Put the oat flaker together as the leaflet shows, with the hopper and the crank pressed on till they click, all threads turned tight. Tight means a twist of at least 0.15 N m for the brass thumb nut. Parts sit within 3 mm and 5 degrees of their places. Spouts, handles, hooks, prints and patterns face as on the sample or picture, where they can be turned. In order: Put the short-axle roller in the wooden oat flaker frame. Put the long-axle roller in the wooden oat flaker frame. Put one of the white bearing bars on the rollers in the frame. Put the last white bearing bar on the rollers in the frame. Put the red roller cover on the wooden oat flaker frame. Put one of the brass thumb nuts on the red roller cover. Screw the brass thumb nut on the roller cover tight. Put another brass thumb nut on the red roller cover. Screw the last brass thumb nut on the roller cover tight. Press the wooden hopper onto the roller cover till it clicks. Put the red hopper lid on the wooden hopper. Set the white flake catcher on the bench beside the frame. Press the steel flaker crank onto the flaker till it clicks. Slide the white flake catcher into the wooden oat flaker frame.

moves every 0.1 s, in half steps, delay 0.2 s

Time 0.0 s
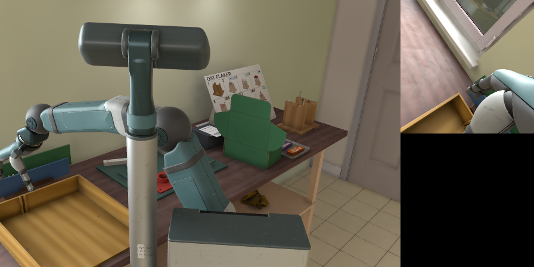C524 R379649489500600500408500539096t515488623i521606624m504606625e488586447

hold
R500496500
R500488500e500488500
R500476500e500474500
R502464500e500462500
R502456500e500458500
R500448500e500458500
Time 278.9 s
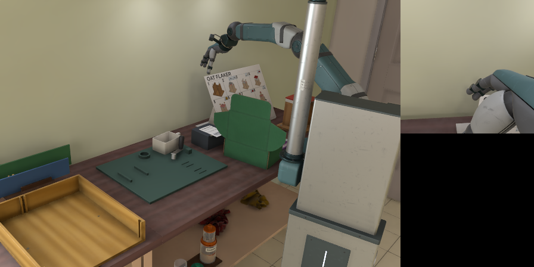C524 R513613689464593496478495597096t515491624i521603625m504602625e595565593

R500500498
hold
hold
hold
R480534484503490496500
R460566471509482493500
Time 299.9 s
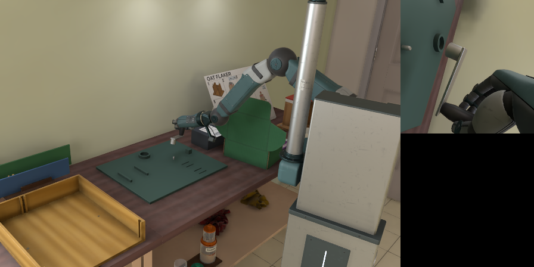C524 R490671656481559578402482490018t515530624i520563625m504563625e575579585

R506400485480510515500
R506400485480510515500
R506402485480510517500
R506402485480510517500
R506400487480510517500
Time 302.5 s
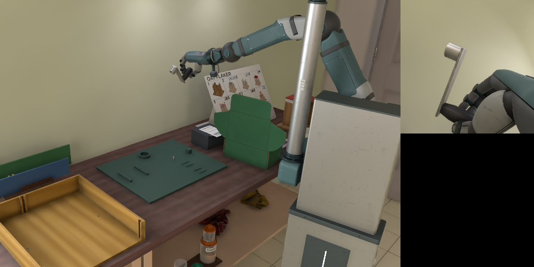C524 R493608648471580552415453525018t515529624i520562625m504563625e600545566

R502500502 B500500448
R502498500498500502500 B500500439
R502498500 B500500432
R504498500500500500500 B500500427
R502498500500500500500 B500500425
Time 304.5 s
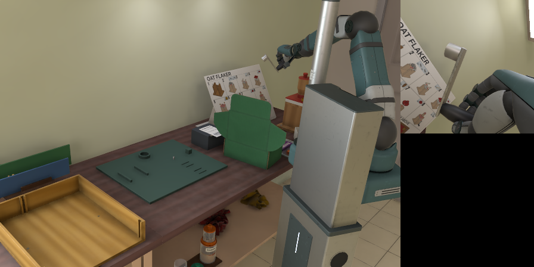C524 R602608706510580559451453573018t515529624i520562625m504563625e633545575

R500498500500500500500 B527500515
B531501517
B536501519
B540501519
R502500500 B544501521
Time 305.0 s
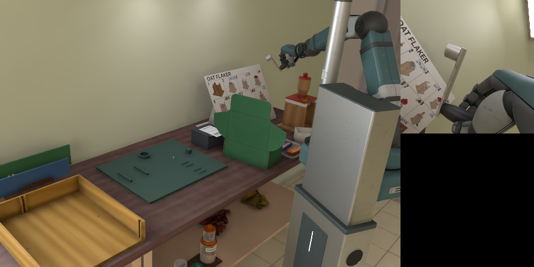C524 R606608709507580559447453570018t515529624i520562625m504563625e646545582

R500500498 B548501524
B551501526
B554501528
B558502530
B561502531
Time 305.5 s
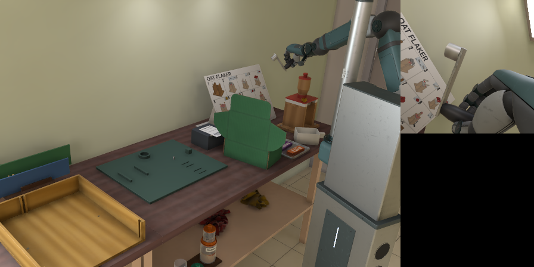C524 R613608715502580559442453566018t515529624i520562625m504563625e661545590

B563502531
B565502532
B568502534
B570502535
B571503536
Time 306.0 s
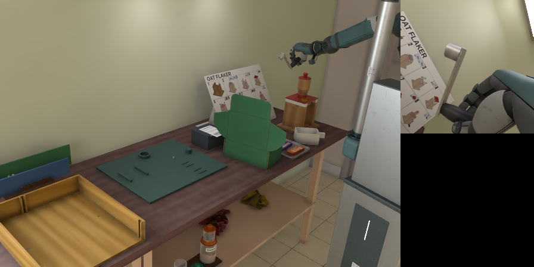C524 R622608724495580559434453558018t515529624i520562625m504563625e685545606

B573503537
B574503536
B574503536
B574503537
B574503536
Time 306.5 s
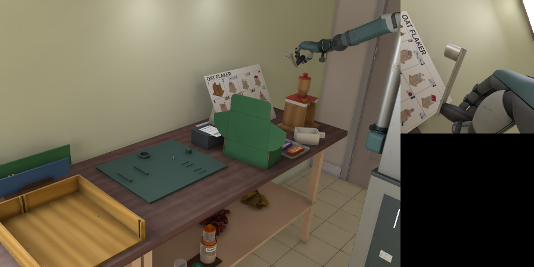C524 R631608736487580558427453549018t515529624i520562625m504563625e709545628

B575503537
B574503536
B573503536
B572502535
R498498498 B571502535
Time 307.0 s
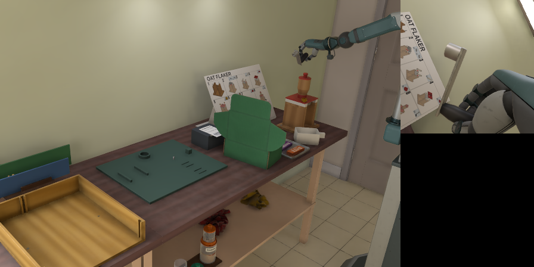C524 R639608752478580555420453536018t515529624i520562625m504563625e735545660

Rt504526490m500492497 B568502535
B566503535
B564502532
B562502529
B559502529
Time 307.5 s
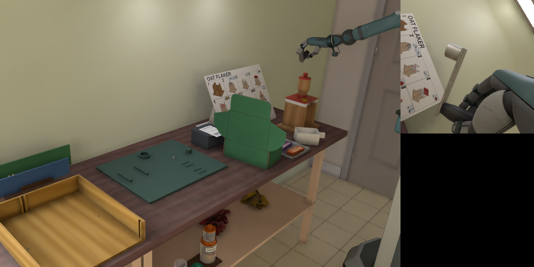C524 R642608764471580552416453526018t515530624i520562625m503563625e748545682

B556502529
B553502526
B549502524
B545501521
B542501519
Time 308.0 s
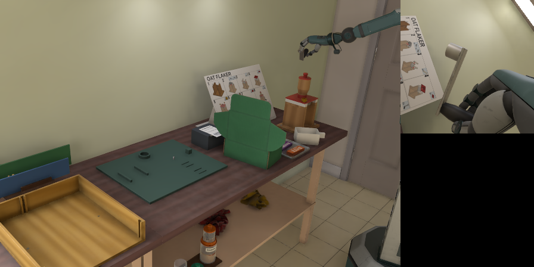C524 R645608777465580548413453516018t515530624i520562625m503563625e761545711

B538501518
R502500500 B533501516
B529501512
R500498498 B525501510
B520500508
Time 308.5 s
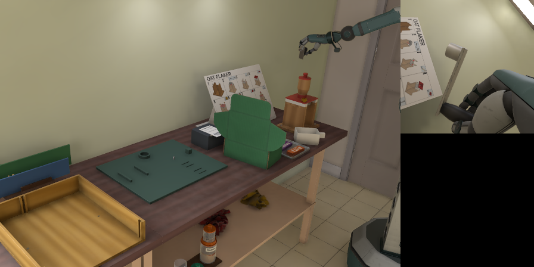C524 R646609785462580545412453510018t515530624i520562625m503563625e765545724

B515500505
B511500505
B506500504
hold
hold
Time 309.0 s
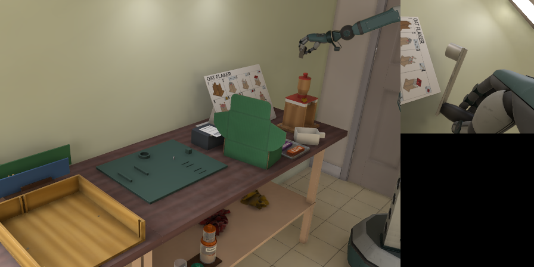C524 R647608790460580544412453507018t515530624i520562625m503563625e768545733

R515540492491504505500t502526490 B500500500
R529580488481508510500
R535596488479510511500
R535596486479510511500
R534596484477510511500
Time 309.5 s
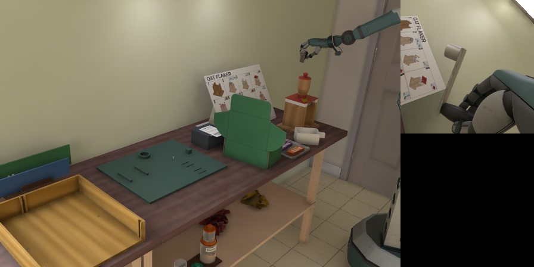C524 R650617789459582540414450513018t515530624i520562625m503563625e768546734

R535596486477510511500
R535596488479510511500
R535598486479510511500
R535598486477510513500
R535596486477510513500
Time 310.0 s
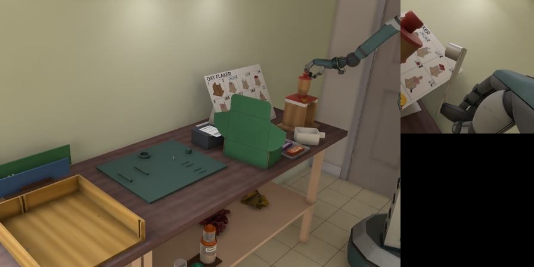C524 R660647784453584526423446534018t514530624i520562625m503563625e760552739

R535596486479510511500
R535596486479510511500
R535596486479510511500
R535594486479510511500
R529580488483508510500
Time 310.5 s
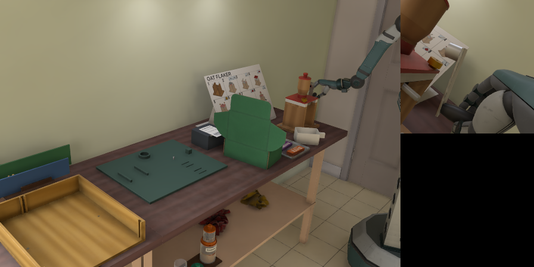C524 R669673780445582514433447552018t514530624i520562625m503563625e748566745

R521560491487506508500
R513538494491504505500
R509520495494502503500
R506508497
hold
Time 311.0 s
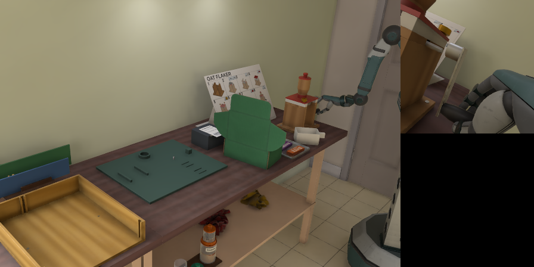C524 R674690777440580507440449562018t514530624i520562625m503563625e742578749

hold
R498500500498500500500
R496502499
R496502499498500498500
R496500499
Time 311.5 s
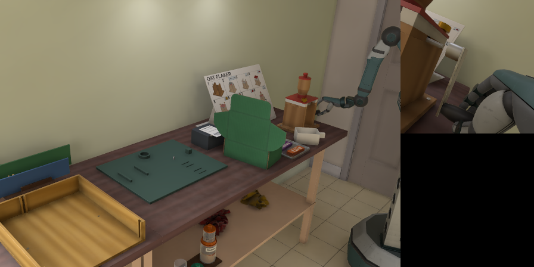C524 R674691776440580506441450563018t514530624i520562625m503563625e742578749

R495498495
R493498493500498500500
R493498491498498500500
R493498491
R491498491498498500500
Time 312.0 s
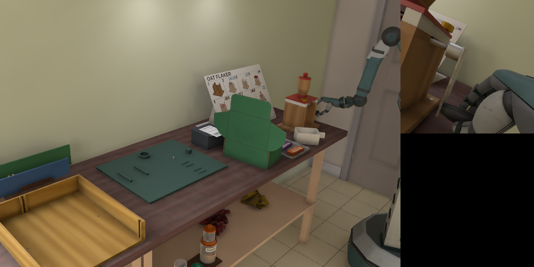C524 R673691775441580505440451563018t514530624i520562625m503563625e741578748

R491500491
R495500493
hold
R502498500500500498500
hold
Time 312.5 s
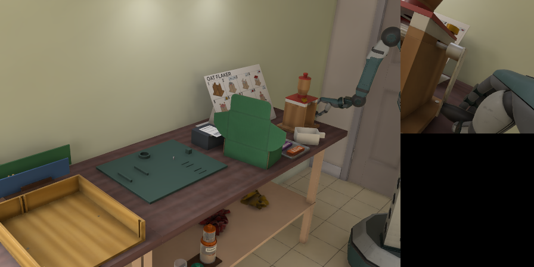C524 R671691773440580503439452563018t514530624i520562625m503563625e741578747

R500498500500500500500
R500498498t504528489i500481493m501491497
R495500495t504530487i500480492m501490496
R491498491498498498500
R489498489t504530488
